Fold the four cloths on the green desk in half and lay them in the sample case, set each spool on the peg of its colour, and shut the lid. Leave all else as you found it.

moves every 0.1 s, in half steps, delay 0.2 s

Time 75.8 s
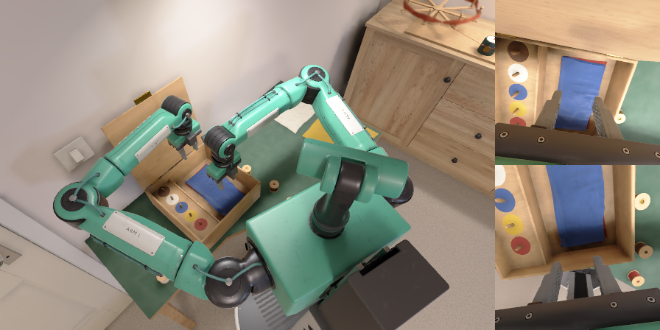C555 R478703380500600500566500575045e551651437 L443703411500600500566500575045e395653332

R505492504 L504492502
hold
hold
hold
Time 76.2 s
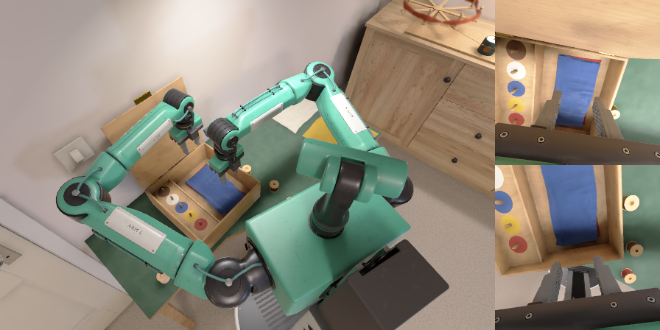C555 R479702381500600500566500575045e553650437 L444702412500600500566500575045e396652333

B501497500
B503489500
B507478500
B511468500
R508500505 B514458500
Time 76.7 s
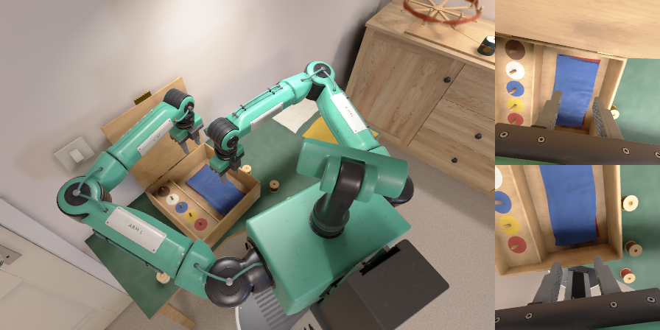C555 R482702384501600500566500575045e557650441 L446702415501600500566499575045e400652337

B516450500
B517444500
B519441499
B519440499
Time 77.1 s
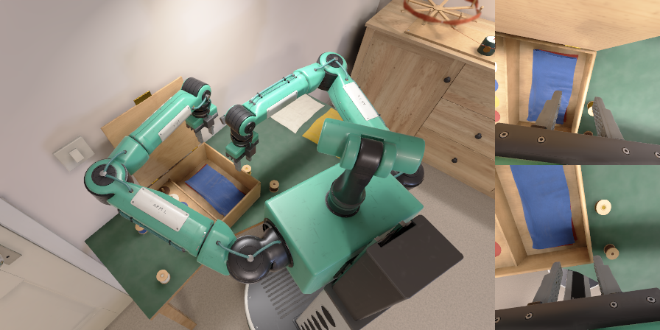C555 R495702399500600500566500575045e572650457 L460702430500600500566500575045e415652353

B519441500
B518444500
B516450500
B514457500
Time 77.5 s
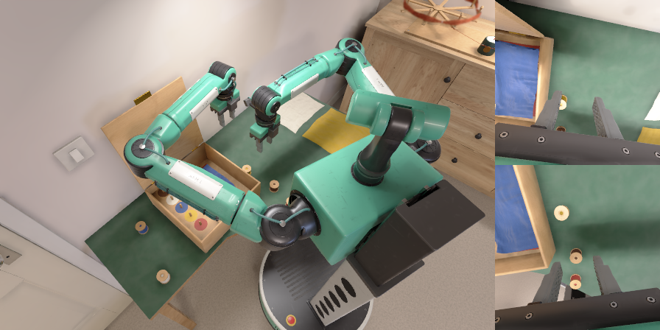C555 R517702421500600500566500575045e591650477 L482702452500600500566500575045e434652373

B511467499
B507478499
B503488500
hold
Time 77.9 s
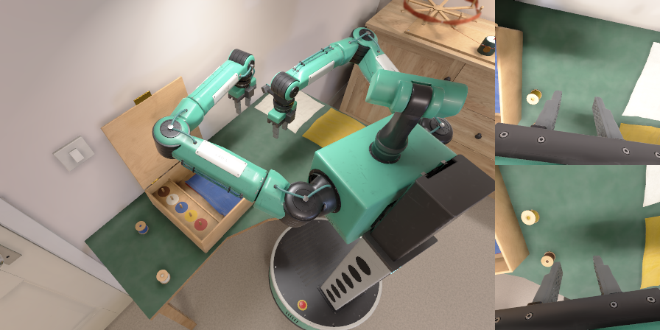C555 R528702433500600499566501575045e602650489 L493702464500600500566500575045e445652385

hold
hold
hold
hold
